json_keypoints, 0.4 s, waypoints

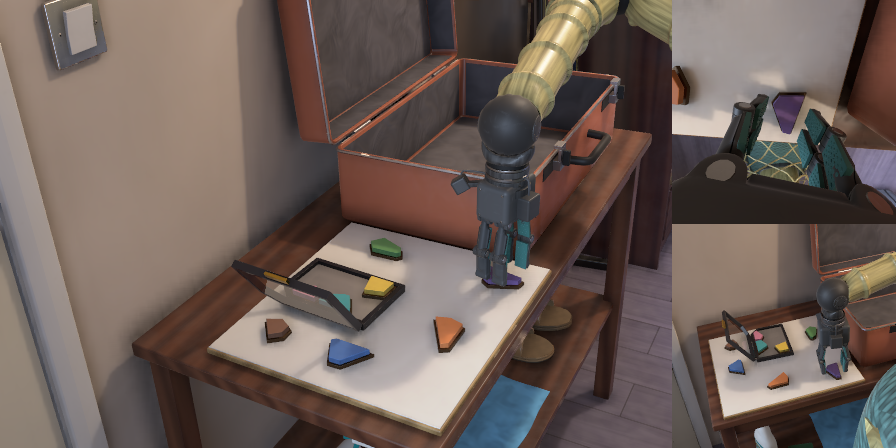R 548 -135 54, 1 0 -100, -42 -91 0, 51. Camera 407 978 748, 30 -82 -48, -95 -31 -7
{"arm": {"points": [546.5, -134.2, 173.8, 562.4, -102.5, 53.9, 532.7, -166.5, 53.8]}}

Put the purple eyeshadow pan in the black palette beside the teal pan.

{"arm": {"points": [547.4, -133.9, 160.3, 562.9, -102.8, 40.3, 533.8, -165.8, 40.3]}}
